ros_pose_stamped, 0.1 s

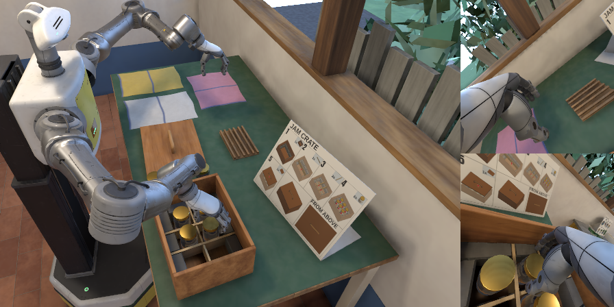R 488 -346 102, 0 0 -100, 90 -43 0, 71, tips 12 8 134, 25 95 136, 6 95 136, -11 95 131. L 599 289 293, 0 0 -100, -100 -10 0, 69, tips 12 -8 134, 25 -94 136, 6 -94 135, -11 -94 131. Base. Camera 405 -1022 1046, 15 72 -68, 98 -19 2
right_pose: {position: {x: 0.4876, y: -0.3461, z: 0.1022}, orientation: {x: -0.846, y: -0.532, z: 0.001, w: 0.000}}
right_gripper: {position: 0.0709}
right_thumb: {thumb_x: 0.0115, thumb_y: 0.0076, thumb_z: 0.1341}
right_index: {index_x: 0.0251, index_y: 0.0946, index_z: 0.1356}
right_middle: {middle_x: 0.0064, middle_y: 0.0948, middle_z: 0.1358}
right_ring: {ring_x: -0.0114, ring_y: 0.0954, ring_z: 0.1315}
left_pose: {position: {x: 0.5985, y: 0.2889, z: 0.2935}, orientation: {x: -0.740, y: 0.672, z: 0.002, w: 0.001}}
left_gripper: {position: 0.0695}
left_thumb: {thumb_x: 0.0116, thumb_y: -0.0081, thumb_z: 0.1340}
left_index: {index_x: 0.0245, index_y: -0.0938, index_z: 0.1356}
left_middle: {middle_x: 0.0063, middle_y: -0.0938, middle_z: 0.1355}
left_ring: {ring_x: -0.0114, ring_y: -0.0944, ring_z: 0.1312}
base: {forward: 0.0000, left: 0.0000, turn_left: 0.000}

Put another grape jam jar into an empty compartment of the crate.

right_pose: {position: {x: 0.4871, y: -0.3460, z: 0.1293}, orientation: {x: -0.846, y: -0.533, z: 0.001, w: 0.000}}
right_gripper: {position: 0.0735}
right_thumb: {thumb_x: 0.0117, thumb_y: 0.0056, thumb_z: 0.1340}
right_index: {index_x: 0.0251, index_y: 0.0960, index_z: 0.1356}
right_middle: {middle_x: 0.0065, middle_y: 0.0960, middle_z: 0.1358}
right_ring: {ring_x: -0.0113, ring_y: 0.0969, ring_z: 0.1315}
left_pose: {position: {x: 0.5984, y: 0.2889, z: 0.2935}, orientation: {x: -0.740, y: 0.672, z: 0.002, w: 0.001}}
left_gripper: {position: 0.0693}
left_thumb: {thumb_x: 0.0116, thumb_y: -0.0073, thumb_z: 0.1339}
left_index: {index_x: 0.0243, index_y: -0.0938, index_z: 0.1356}
left_middle: {middle_x: 0.0063, middle_y: -0.0936, middle_z: 0.1354}
left_ring: {ring_x: -0.0114, ring_y: -0.0945, ring_z: 0.1312}
base: {forward: 0.0001, left: 0.0000, turn_left: 0.000}
